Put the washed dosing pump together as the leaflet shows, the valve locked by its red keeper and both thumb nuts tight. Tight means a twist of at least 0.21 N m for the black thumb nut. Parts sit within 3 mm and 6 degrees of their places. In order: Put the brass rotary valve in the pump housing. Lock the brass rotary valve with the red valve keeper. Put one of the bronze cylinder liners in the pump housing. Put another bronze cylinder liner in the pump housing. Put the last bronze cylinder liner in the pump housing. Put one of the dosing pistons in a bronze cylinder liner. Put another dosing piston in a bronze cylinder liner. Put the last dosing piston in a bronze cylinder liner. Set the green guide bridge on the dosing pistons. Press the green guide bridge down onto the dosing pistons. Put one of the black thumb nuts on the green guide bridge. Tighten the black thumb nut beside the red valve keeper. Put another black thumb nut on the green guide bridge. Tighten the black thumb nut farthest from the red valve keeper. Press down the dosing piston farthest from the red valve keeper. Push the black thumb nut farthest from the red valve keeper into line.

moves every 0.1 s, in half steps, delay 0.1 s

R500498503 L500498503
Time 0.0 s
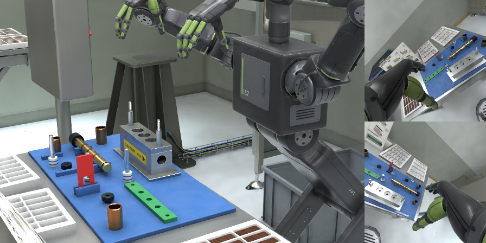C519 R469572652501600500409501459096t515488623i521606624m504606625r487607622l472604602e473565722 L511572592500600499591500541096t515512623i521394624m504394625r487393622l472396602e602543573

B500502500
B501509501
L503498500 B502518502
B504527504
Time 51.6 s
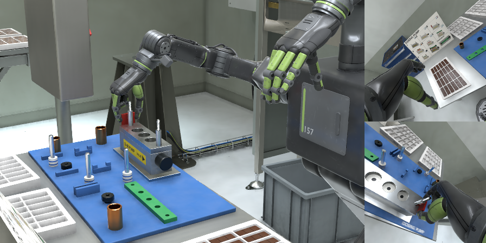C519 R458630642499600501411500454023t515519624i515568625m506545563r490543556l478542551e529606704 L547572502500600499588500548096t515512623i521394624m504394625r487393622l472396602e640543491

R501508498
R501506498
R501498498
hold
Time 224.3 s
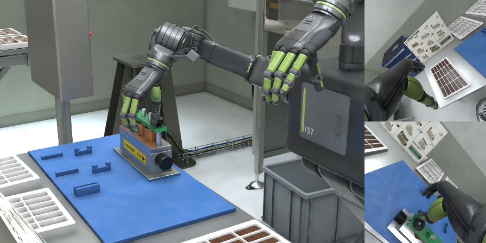C519 R473617589500600500426500433043t515520624i524578625m506578625r490540566l479539559e504585678 L547572502500600499588500548096t515512623i521394624m504394625r487393622l472396602e640543490

R496500514t495492500
R497500518t495491501
R501500518t496490501
R505500517t498489501
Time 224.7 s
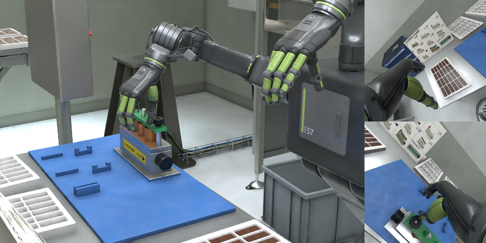C519 R471617591500600500426500433044t512519624i524578625m506578625r490540566l479539559e505586679 L547572502500600499588500548096t515512623i521394624m504394625r487393622l472396602e640543490

R509500516t500489500
R511500516t502489500
R514500513t504489500
R515498510t506491500
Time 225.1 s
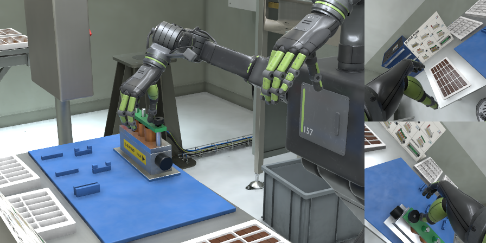C519 R472617594500600500426500432049t509514624i524578625m506578625r490540566l479539559e507587682 L547572502500600499588500548096t515512623i521394624m504394625r487393622l472396602e640543491

R517498508t507494500
R518498505t508497501
R517498501t508499501
R516498499t508502501
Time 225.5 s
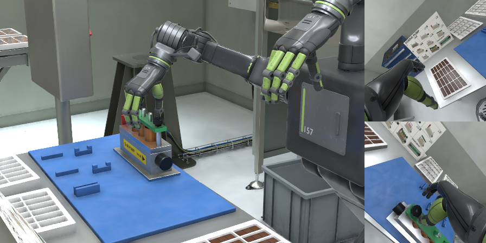C519 R474618596500600500426500432055t512508624i524578625m506578625r490540566l479539559e508588684 L547572502500600499588500548096t515512623i521394624m504394625r487393622l472396602e640543491

R518498497t507504500
R517498495t507506500
R514498492t506507500
R514498490t505508500
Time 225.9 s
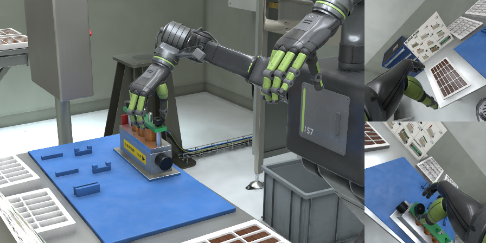C519 R477618596500600500426500432055t515509624i524578625m506578625r490540566l479539559e508588684 L547572502500600499588500548096t515512623i521394624m504394625r487393622l472396602e640543491

R511498488t504509500
R509498487t503509500
R506498484t502510500
R503498482
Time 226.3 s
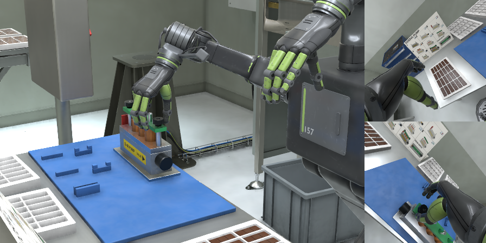C519 R479618594500600500426500432052t518511625i524578625m506578625r490540566l479539559e508588683 L547572502500600499588500548096t515512623i521394624m504394625r487393622l472396602e640543491

R499498484t500510499
R496498485t499510499
R494498485t498509499
R490498488t497508499
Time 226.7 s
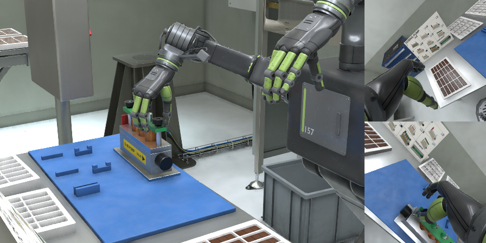C519 R479618591500600501426500432047t520516625i524578625m506578625r490540566l479539559e506587681 L547572502500600499588500548096t515512623i521394624m504394625r487393622l472396602e640543491

R488498489t496505499
R489498491t495503499
R492498494t494502499
Rt494499500
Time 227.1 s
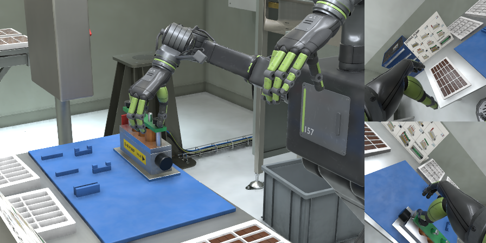C519 R477618588500600500426500433041t518522624i524578625m506578625r490540566l479539559e505586678 L547572502500600499588500548096t515512623i521394624m504394625r487393622l472396602e640543491

Rt495497500
Rt495496500
Rt495494500
R497498503t495493501
R490498501t495492501
R486500502t495492500
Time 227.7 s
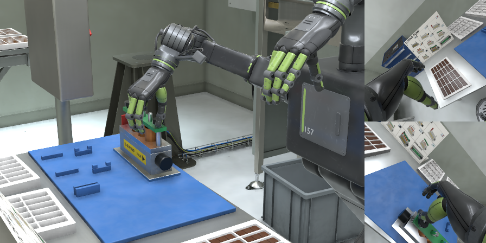C519 R477618588500600500426500433043t516520624i524578625m506578625r490540566l479539559e504586678 L547572502500600499588500548096t515512623i521394624m504394625r487393622l472396602e640543490

R485500504t494494500
R486500508
R489500512t493495500
R489500513
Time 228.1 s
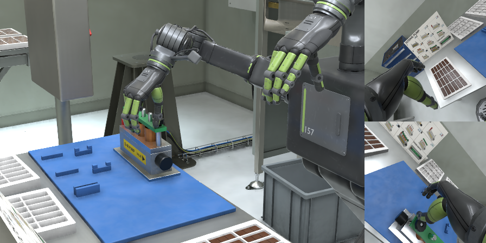C519 R474618587500600500426500433047t517516625i524578625m506578625r490540566l479539559e504586677 L547572502500600499588500548096t515512623i521394624m504394625r487393622l472396602e640543491

R492500515
R495500518t493493499
R497500520
R502500520
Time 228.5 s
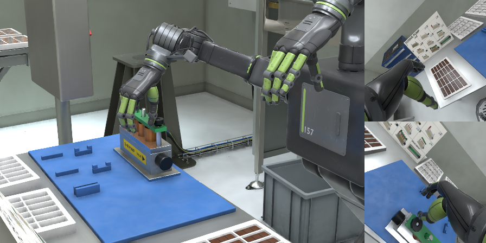C519 R471617589500600500426500433045t513518624i524578625m506578625r490540566l479539559e504587678 L547572502500600499588500548096t515512623i521394624m504394625r487393622l472396602e640543490

R507500517t499491500
R509500516t502492500
R511500516t504492501
R514500513t506493501
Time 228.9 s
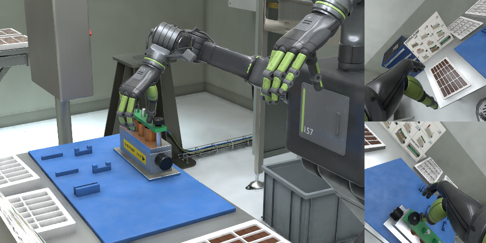C519 R471618593500600500426500433048t508515623i524578625m506578625r490540566l479539559e506588681 L547572502500600499588500548096t515512623i521394624m504394625r487393622l472396602e640543491

R515498510t506495501
R517498508t507497501
R518498505t507498501
R520498503t508499500
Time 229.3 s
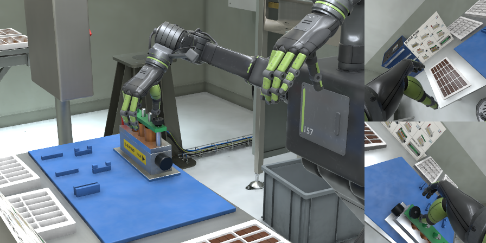C519 R473618596499600501426500432052t511511624i524578625m506578625r490540566l479539559e508589683 L547572502500600499588500548096t515512623i521394624m504394625r487393622l472396602e640543491

R521498500t508501500
R520498496t507502500
R519498493t507504500
R516498491t506505500
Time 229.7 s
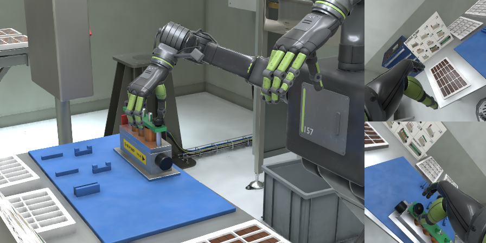C519 R476618597500600500426500432054t514510624i524578625m506578625r490540566l479539559e508589684 L547572502500600499588500548096t515512623i521394624m504394625r487393622l472396602e640543491

R514496490t505506500e499490496
R511496487t504507500e498486492
R510498485t503508500
R508498483t502509500
